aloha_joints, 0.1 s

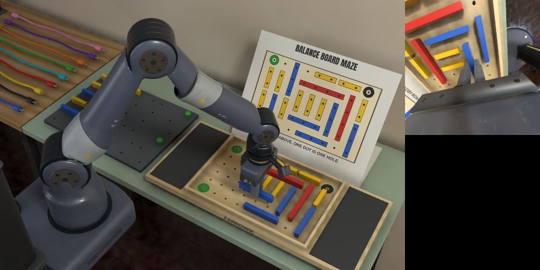R joints 49 43 88 0 50 41, 362 -347 86, -1 0 -100, -100 0 1, 11. Torso joints 525. Base. Camera -458 -754 1130, 60 42 -68, 56 -83 -2
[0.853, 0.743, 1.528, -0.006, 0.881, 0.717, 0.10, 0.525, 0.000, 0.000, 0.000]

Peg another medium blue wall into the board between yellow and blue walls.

[0.851, 0.773, 1.534, -0.006, 0.846, 0.720, 0.00, 0.525, 0.000, 0.000, 0.000]
